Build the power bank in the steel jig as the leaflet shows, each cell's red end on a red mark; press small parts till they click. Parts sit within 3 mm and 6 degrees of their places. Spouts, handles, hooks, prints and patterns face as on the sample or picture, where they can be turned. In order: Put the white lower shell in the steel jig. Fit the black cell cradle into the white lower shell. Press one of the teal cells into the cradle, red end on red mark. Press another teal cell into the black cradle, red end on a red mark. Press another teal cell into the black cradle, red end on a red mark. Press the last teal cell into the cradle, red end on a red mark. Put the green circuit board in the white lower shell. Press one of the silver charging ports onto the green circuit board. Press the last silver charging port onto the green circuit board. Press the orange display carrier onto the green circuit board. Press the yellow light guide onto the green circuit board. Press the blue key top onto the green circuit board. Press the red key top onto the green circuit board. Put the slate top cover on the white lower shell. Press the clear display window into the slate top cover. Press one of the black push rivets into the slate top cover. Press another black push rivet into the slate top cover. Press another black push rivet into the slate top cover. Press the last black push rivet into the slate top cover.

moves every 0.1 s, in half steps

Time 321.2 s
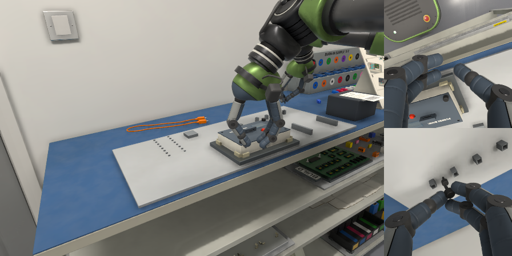C520 R578553458473593527404478482000t500491645i512512648m488503644e645503388 L526549362500600500400500498014t500516645i512485647m488485646e569486280

R454486380486408492500
R456492379488406496500
R454494380488406504500
R456496379488406506500
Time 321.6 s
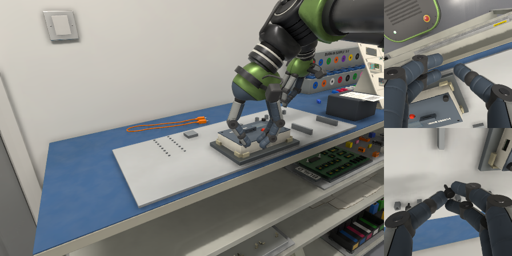C520 R572552440469595507421479442000t500491645i512512648m488503644e651503383 L526549362500600500400500498014t500516645i512485647m488485646e569486280

R454496380490408515500
R454496380492408519500
R457506384491412523500i500488495
R459514391492418526500
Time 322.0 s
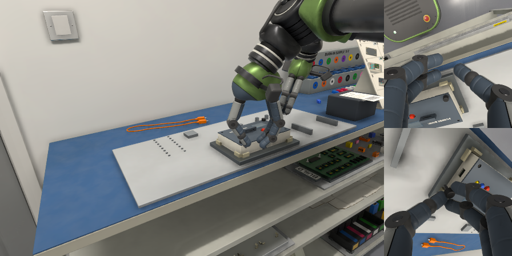C520 R563551417464592482468470410000t500491645i512512648m488503644e657503381 L526549362500600500400500498014t500516645i512485647m488485646e569486280

R468520414493436524500
R476518437496456519500
R488512465496476512500
R494506484
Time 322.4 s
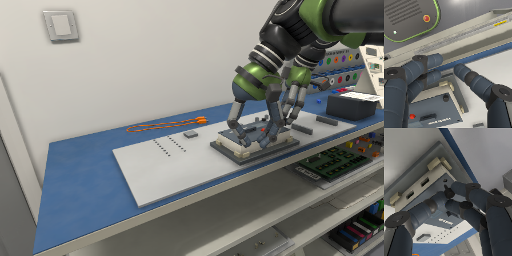C520 R558554405462587468500466406000t500491645i512512647m488503644e661503380 L526549362500600500400500498014t500516645i512485647m488485646e569486280

hold
hold
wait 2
R502502501501500498500
R503506502500498497500
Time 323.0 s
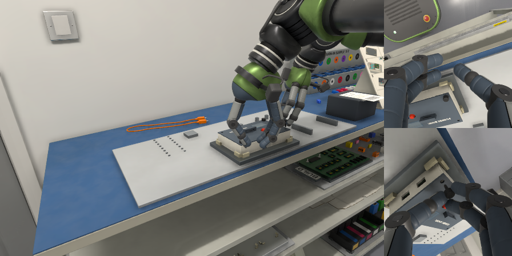C520 R558554404462586467502465406000t500491645i512512647m488503644e661503380 L526549362500600500400500498014t500516645i512485647m488485646e569486280

R503508502
R502510501
R500510500
R500508500
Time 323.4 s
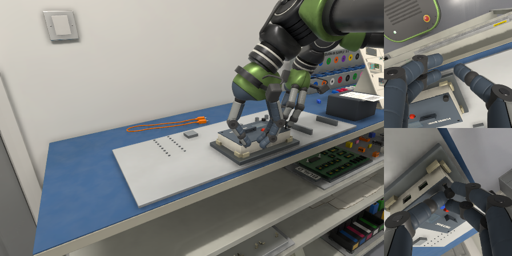C520 R558556405463587466502464407000t500491645i512512647m488503644e661503380 L526549362500600500400500498014t500516645i512485647m488485646e569486280

hold
hold
hold
Rt500505498i500491497
Rt500502499i500497499
